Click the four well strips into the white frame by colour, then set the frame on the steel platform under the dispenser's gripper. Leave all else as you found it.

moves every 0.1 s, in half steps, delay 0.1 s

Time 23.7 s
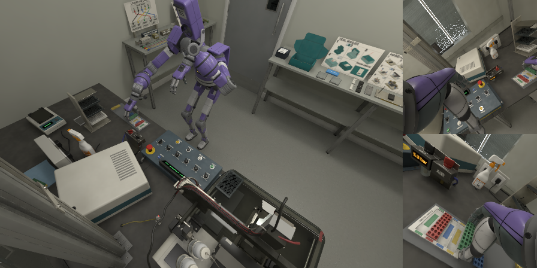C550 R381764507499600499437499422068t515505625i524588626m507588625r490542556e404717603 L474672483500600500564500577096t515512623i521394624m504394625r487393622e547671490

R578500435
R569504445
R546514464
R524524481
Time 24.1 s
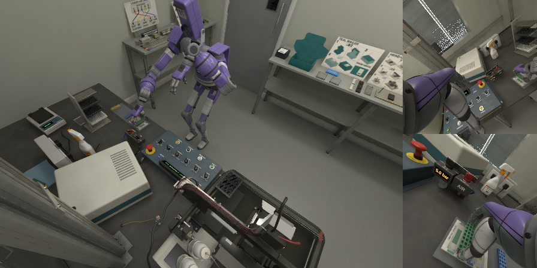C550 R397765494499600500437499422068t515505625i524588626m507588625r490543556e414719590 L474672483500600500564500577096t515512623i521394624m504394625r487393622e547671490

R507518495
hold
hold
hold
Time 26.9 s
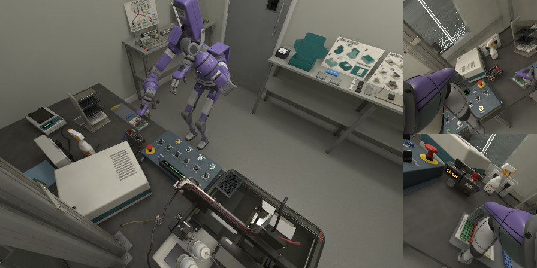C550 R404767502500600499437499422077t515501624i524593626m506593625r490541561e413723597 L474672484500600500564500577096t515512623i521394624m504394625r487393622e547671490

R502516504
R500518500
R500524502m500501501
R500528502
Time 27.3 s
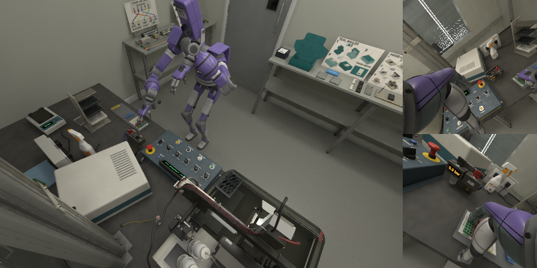C550 R405769502499600498437498422077t515501624i524593626m506592624r490540566e414724598 L474672484500600500564500577096t515512623i521394624m504394625r487393622e547671490

R501532504m500502502
hold
R501530504
Rm501503502
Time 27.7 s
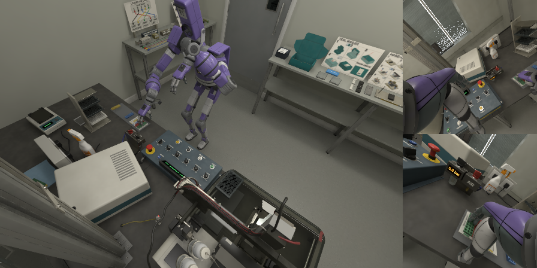C550 R405769502497600496437495422076t515501624i523592626m506592624r490540566e414725598 L474672484500600500564500577096t515512623i521394624m504394625r487393622e547671490

Ri501502500
R501526504t500498500i501504500m501506503
R501512504t500497500i501506500m501508503
R497494504i501506499m501509502
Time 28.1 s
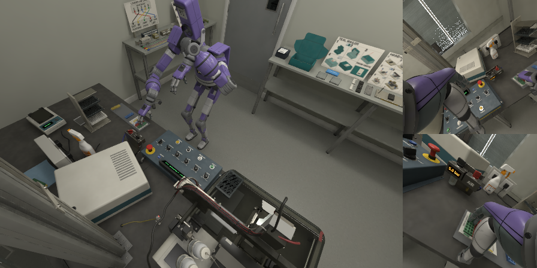C550 R405769502497600496437495423079t515500624i524595626m506592624r490540566e414725598 L474672484500600500564500577096t515512623i521394624m504394625r487393622e547671490

R475476511i500501500
R448466519m501507500
R425472530502498498500m500498499
R406488540i500499500m499496499
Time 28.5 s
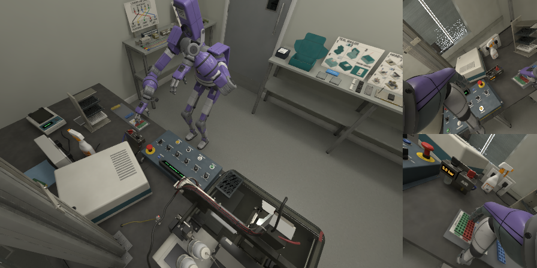C550 R398764505499600499437499422087t515498624i524597626m507601626r490540566e411723599 L474672483500600500564500577096t515512623i521394624m504394625r487393622e547671490

R401498543m499496499e461476539
R398500541
R406500538
R416502535
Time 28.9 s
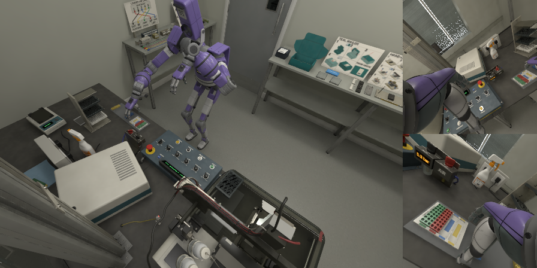C550 R375764515500600500438500422084t515498624i524596625m506597625r490540566e402717609 L474672483500600500564500577096t515512623i521394624m504394625r487393622e547671490

R443512524
R468520514500500500500
R491516505
hold
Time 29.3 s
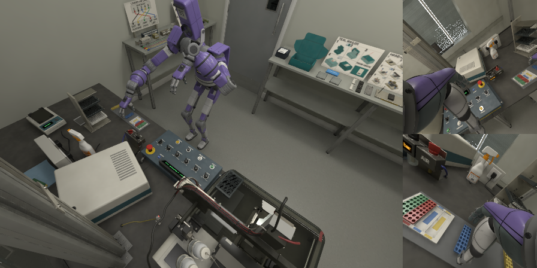C550 R367766518500600500438500422084t515498624i524596625m506597625r490540566e401716610 L474672483500600500564500577096t515512623i521394624m504394625r487393622e547671490

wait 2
R500502498
hold
R500500500
hold
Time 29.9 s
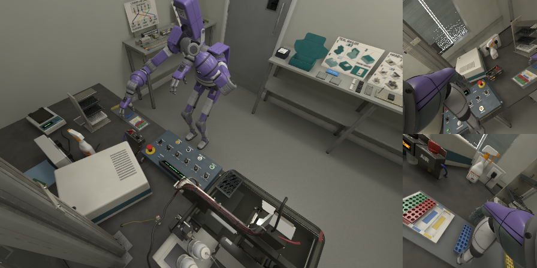C550 R367766518500600500438500422084t515498624i524596625m506597625r490540566e401716610 L474672483500600500564500577096t515512623i521394624m504394625r487393622e547671490

R500502500
R500510500
R502518500498500500500
R502522500
R500522500t500503500i500497500m500497500
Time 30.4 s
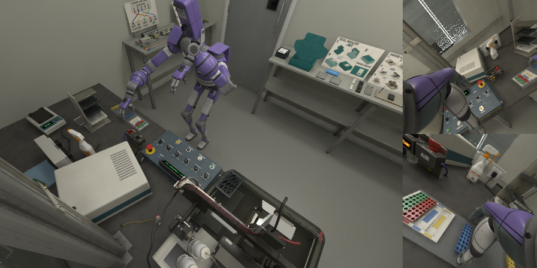C550 R367769518500600499438499422084t515498624i524596625m506597625r490540566e402717611 L474672483500600500564500577096t515512623i521394624m504394625r487393622e547671490

R500514500t500509500i500492500m500491500
R500510500t500506500i500497500m500497500
Rt500506500i499498500m500497500
Rt501512500i499495500m500494500r500500497
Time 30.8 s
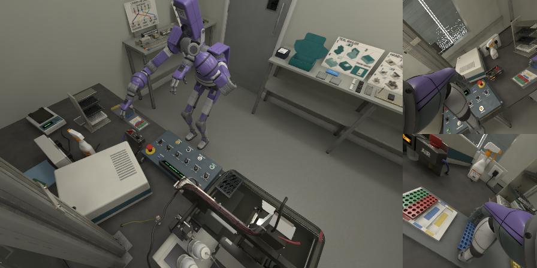C550 R367772518500600499438499422072t515504624i524591625m506591625r490540566e402718610 L474672483500600500564500577096t515512623i521394624m504394625r487393622e547671490

Rt501519499i499490500m500490499
Rr500500497
R500498500t501519499i500490500m500490499r500500497
R500486500
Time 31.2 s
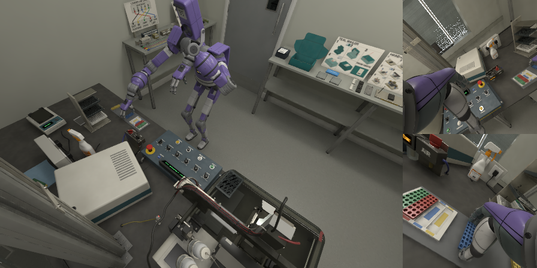C550 R367772518500600499438499422068t515506624i523589625m506589625r490540562e402718610 L474672483500600500564500577096t515512623i521394624m504394625r487393622e547671490

R502470498r500500497
R518464486r500501497
R540466467
R560482450
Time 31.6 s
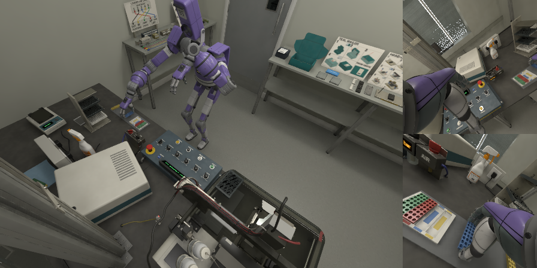C550 R370766516500600499438499422068t515506624i524589625m506589625r490541558e402717608 L474672483500600500564500577096t515512623i521394624m504394625r487393622e547671490

R569494443500502502500t500519499r500501498e522502451
R569502443e524504451
R560504450
R540516469
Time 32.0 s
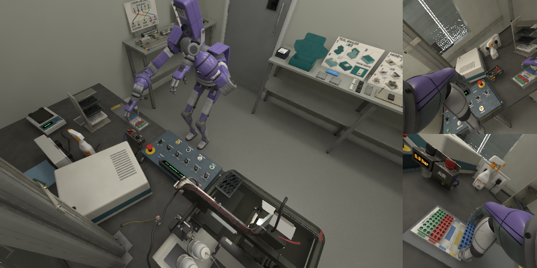C550 R383765505499600499437499422068t515506624i524589625m506589625r490542556e407718598 L474672483500600500564500577096t515512623i521394624m504394625r487393622e547671490

R516520486
R506520497
hold
hold
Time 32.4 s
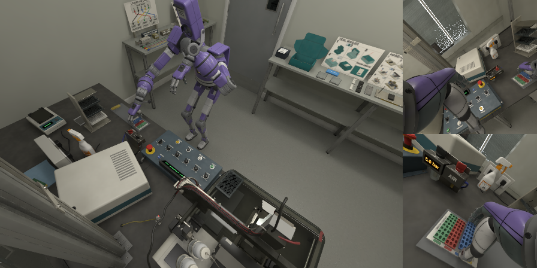C550 R387768502499600499437499422068t514506624i524589625m506589625r490542556e409719597 L474672483500600500564500577096t515512623i521394624m504394625r487393622e547671490

hold
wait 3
R500500500502500500500
R502502500
R502504500
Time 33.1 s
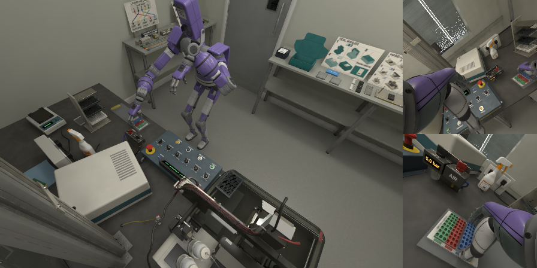C550 R387768502499600500437499422068t514506624i524589625m506589625r490542556e409719596 L474672483500600500564500577096t515512623i521394624m504394625r487393622e547671490

R500508502t502519499r500501500
R500510500
R500510500t501514499i499493500m500493499
R500508500t500505500i500498500m500498500
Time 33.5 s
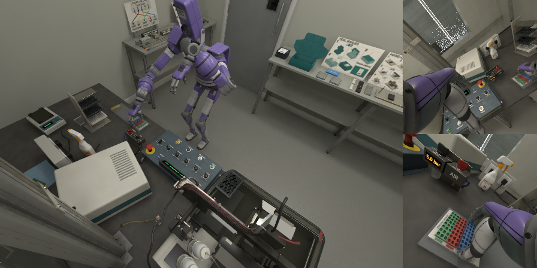C550 R387770502499600500437499422068t515506624i524589625m506589625r490543556e410720596 L474672483500600500564500577096t515512623i521394624m504394625r487393622e547671490

Rt499500500i500501500m500501500r500499500
Rt500499500i500501500
Rt500499500i500502500m500502500
R500502500t500498500i500503500m500503500
Rt500497500i500503500m500504500
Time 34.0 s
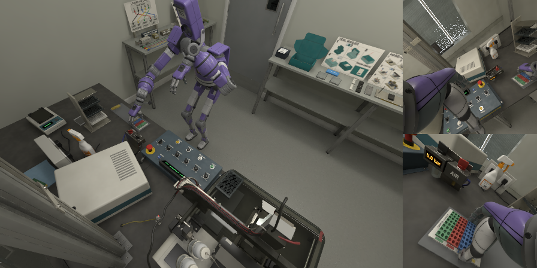C550 R387770502499600500437499422073t515504624i524591625m506591625r490542556e410720596 L474672483500600500564500577096t515512623i521394624m504394625r487393622e547671490

Rt500497500m500502500
Rt500497500
R502486502t500499500
R505470505r500499504
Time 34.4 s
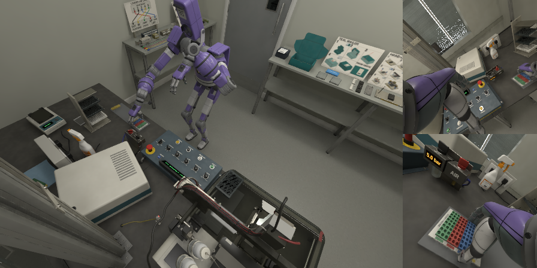C550 R388770502499600500437499422079t515500624i524594625m506594625r490542556e410720597 L474672483500600500564500577096t515512623i521394624m504394625r487393622e547671490

R517472524500500498500r500499505
R534488544r500500506
R534506546502500498500r500499506
R522514529
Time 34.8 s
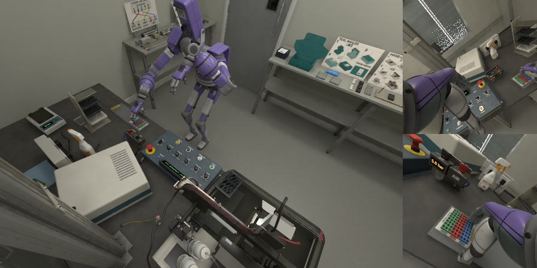C550 R393766509500600500437500422078t515500624i524594625m506594625r490541563e408722604 L474672483500600500564500577096t515512623i521394624m504394625r487393622e547671490

R510518515
R504518503r500500501
R502516502
R502522502m500500501
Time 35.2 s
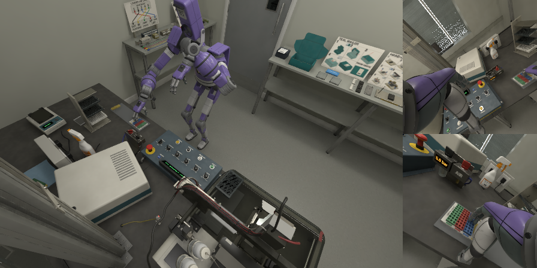C550 R394768510500600499437499422078t515500624i524594625m506593624r490540566e408723606 L474672483500600500564500577096t515512623i521394624m504394625r487393622e547671490

R500526502
R500530502i500499500
R502530504m501501502
hold
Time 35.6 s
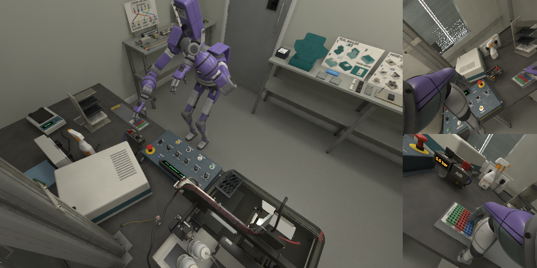C550 R394769510498600497437496422077t515500624i524593625m506592624r490540566e409724606 L474672484499600500564500577096t515512623i521394624m504394625r487393622e547671490

hold
R501508504i500501501m501503503e495492495
R497490506t500497500i500504500m501506503e488484498
R474474515m501506502
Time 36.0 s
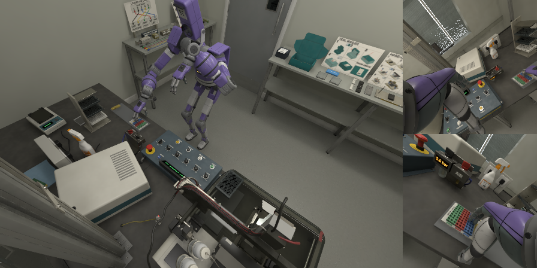C550 R394768511499600499437498422080t515499624i524594626m507594626r490540566e408723606 L474672483500600500564500577096t515512623i521394624m504394625r487393622e547671490

R445466527504502498500
R420474539m500500499
R405488547500504498500m499498498
R398498550500504498500m499498499
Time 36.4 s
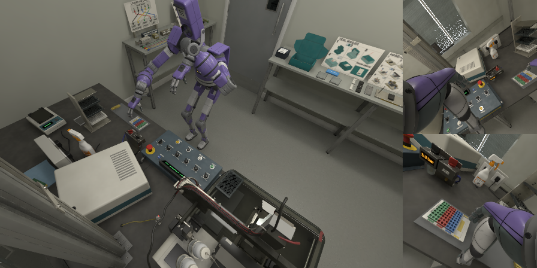C550 R379763518500600500436500423085t515497624i524597625m507597626r490540566e402719612 L474672483500600500564500577096t515512623i521394624m504394625r487393622e547671490

R398502552500504500500
R396500552500504500500
R398500552500504500500e477472523
R396500552500504500500e478470517
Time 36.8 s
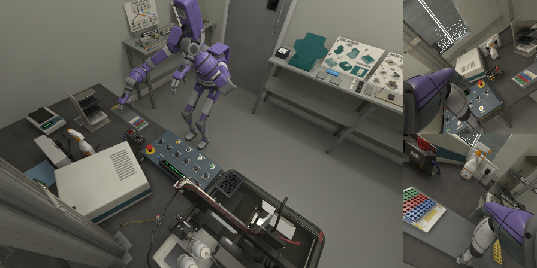C550 R358763529501600500434500425084t515497624i524597625m506596625r490540566e397714619 L474672483500600500564500577096t515512623i521394624m504394625r487393622e547671490

R399500549e483476510
R403502549e486478502
R413502544e487480496
R437510530
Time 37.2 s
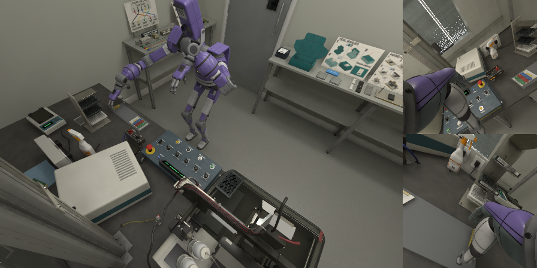C550 R338764539501600500433501426084t515497624i524597625m506596625r490540566e394709619 L474672483500600500564500577096t515512623i521394624m504394625r487393622e547671490

R466520517
R487516506
hold
hold
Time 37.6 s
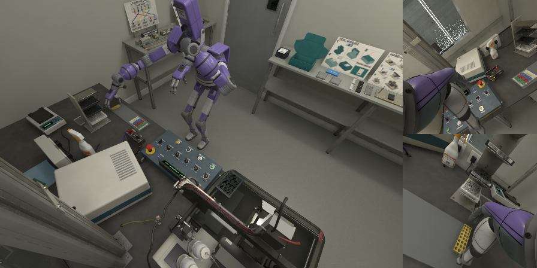C550 R333766541501600500433500426084t515497624i524597625m506596625r490540566e394709618 L474672483500600500564500577096t515512623i521394624m504394625r487393622e547671490

hold
hold
R500510500500502502500
R502520500498502502500
R504524499
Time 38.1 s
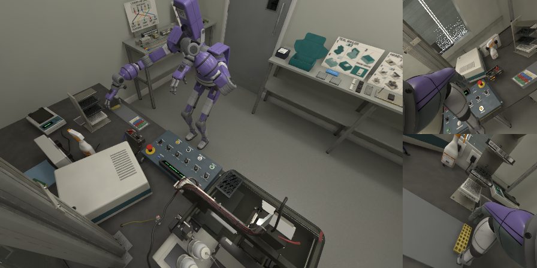C550 R333768541500600500432500426084t515497624i524597625m506596625r490540566e394709618 L474672483500600500564500577096t515512623i521394624m504394625r487393622e547671490

R502522500t500504500i500496500m500498500
R500516500t500509500i500490500m500492500
R500508500t500511500i500489500m500488500
Rt500505501i500497501m500497500
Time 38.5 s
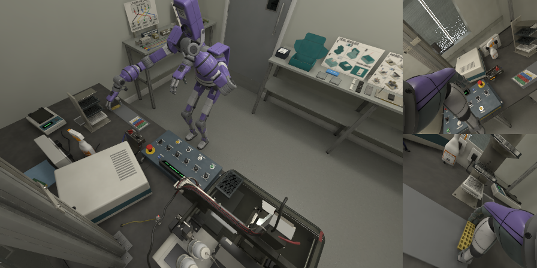C550 R334771541500600499432499426072t515503624i524590625m506591625r490540566e396711617 L474672483500600500564500577096t515512623i521394624m504394625r487393622e547671490

Rt501511501i500496501m500497500r500500498
R500502500t501518499i499492500m500495499r500500497
Rt501518499i499491500m500493499r500500497
R500498498i499491500r500500497
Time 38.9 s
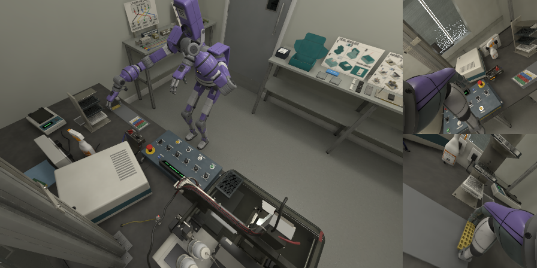C550 R334772541500600499432499426068t515505625i524589626m506589625r490540563e396711617 L474672483500600500564500577096t515512623i521394624m504394625r487393622e547671490

R500484498t501519499i500490500m500492499r500500497
R504470498t501518499r500500497
R522464485r500500497
R544468468
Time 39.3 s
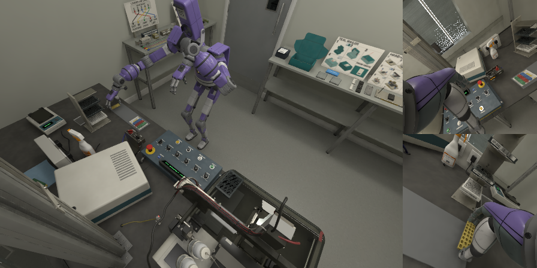C550 R335767540499600499432499426068t515506624i524588626m506589625r490541559e395710619 L474672483500600500564500577096t515512623i521394624m504394625r487393622e547671490

R565482453500498500500i499490500r500501498
R577494444500496500500
R585502441500496500500
R587502438500494500500r500501499
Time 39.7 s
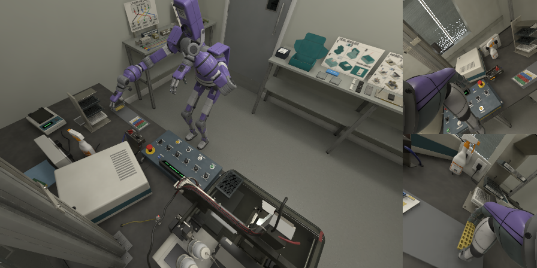C550 R350764529499600499434499425068t515506624i524588626m506589625r490541557e397713616 L474672483500600500564500577096t515512623i521394624m504394625r487393622e547671490

R585500439500494500500e516512468
R583498439500496500500e515508464
R583500441500496500500
R583502441
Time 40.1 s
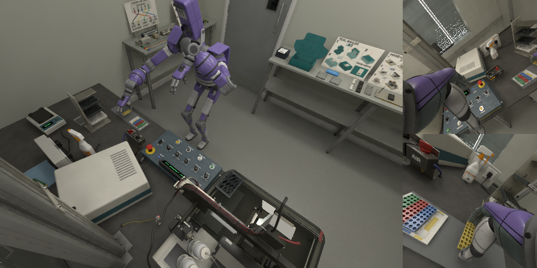C550 R368764516499600499436498423068t515506624i524588626m506589625r490542557e401716609 L474672483500600500564500577096t515512623i521394624m504394625r487393622e547671490

R578502446
R567504453
R543514470
R520522485
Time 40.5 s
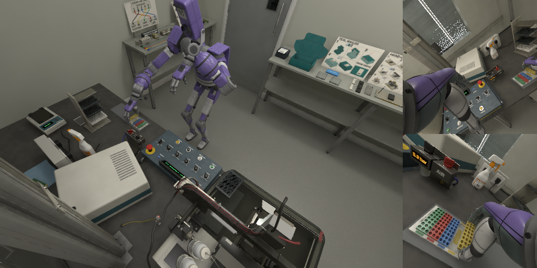C550 R381765507499600499437498423068t515506624i524588626m506589625r490542556e405718603 L474672483500600500564500577096t515512623i521394624m504394625r487393622e547671490

R505520495
hold
hold
hold
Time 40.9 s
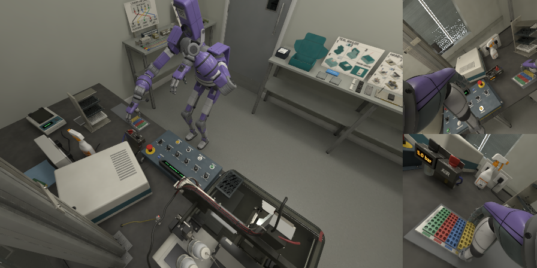C550 R382768506499600499437499423068t515506624i524588626m506589625r490542556e407719601 L474672483500600500564500577096t515512623i521394624m504394625r487393622e547671490

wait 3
R500502500500500498500
R498504500498502496500
R498506500498502496500
R500508500
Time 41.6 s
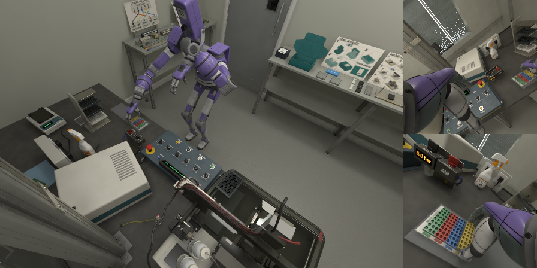C550 R382769506501600498436499423068t515506624i524588626m506589625r490542556e407720601 L474672483500600500564500577096t515512623i521394624m504394625r487393622e547671490

R500508500
R500506500t501514500i499492500m500494500r500501499
R500504500t500505500i500497500m500498500r500501500
R500504500t500499500i500501500m500501500r500499500
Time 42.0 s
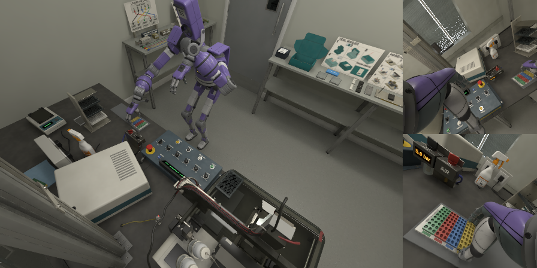C550 R382770506501600498436499423068t515505625i524589626m506589625r490543556e408720601 L474672483500600500564500577096t515512623i521394624m504394625r487393622e547671490

Rt500499500i500501500m500501500r500499501
Rt500499500i500502500m500502500
Rt500498500i500503500m500503500
Rt500497500i500503500m500504500
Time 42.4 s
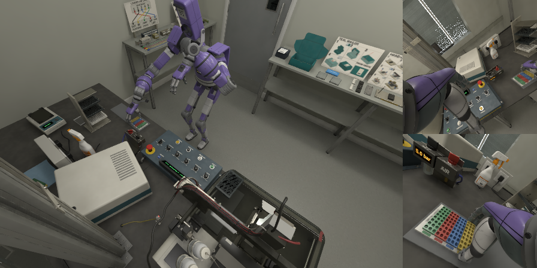C550 R382770506501600498436499423073t515503624i524591626m506591625r490542557e408720601 L474672483500600500564500577096t515512623i521394624m504394625r487393622e547671490

Ri500501500m500502500
R502488502t500498500
R504472503
R517472520502498502500r500499504
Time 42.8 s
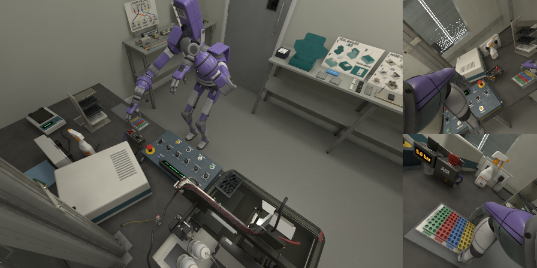C550 R382768507501600498436499423078t515500624i524592626m506593625r490542557e407720602 L474672483500600500564500577096t515512623i521394624m504394625r487393622e547671490

R536486542504498501500i500501500r500499505e487506542
R538504547504498501500r500498506
R526514531r500499505
R514520516
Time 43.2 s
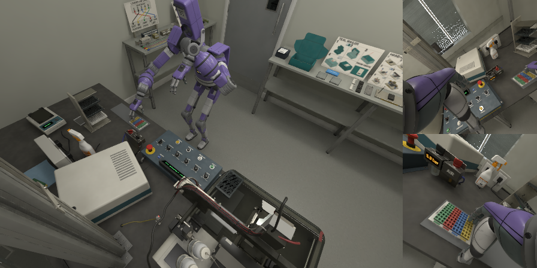C550 R389767514500600500437499422078t515500624i524593626m506593625r490540564e406722609 L474672483500600500564500577096t515512623i521394624m504394625r487393622e547671490

R505518505r500500502
R500516502
R500520502
R500526502
